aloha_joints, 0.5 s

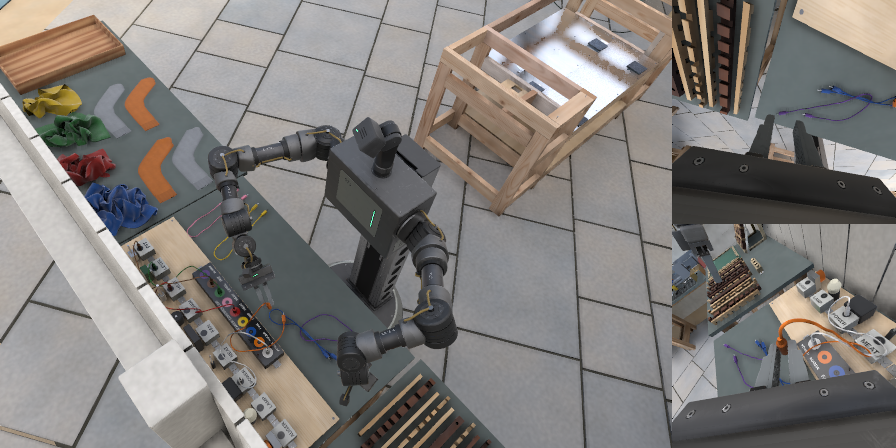R joints 91 24 -97 99 -29 5 -81, 559 62 249, 12 81 -58, 94 -27 -18, 13. L joints 124 42 -140 91 -79 40 -44, 463 429 242, -34 -6 -94, 18 -98 0, 27. Torso joints 775. Base. Camera 923 640 1745, -41 -38 -83, -77 63 9
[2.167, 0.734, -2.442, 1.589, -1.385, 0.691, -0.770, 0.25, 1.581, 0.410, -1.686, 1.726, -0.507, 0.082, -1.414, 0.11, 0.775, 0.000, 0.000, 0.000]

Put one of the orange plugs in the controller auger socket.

[2.171, 0.733, -2.441, 1.591, -1.389, 0.694, -0.770, 0.25, 1.465, 0.216, -1.834, 1.464, -0.484, -0.166, -1.503, 0.00, 0.773, 0.000, 0.000, 0.000]
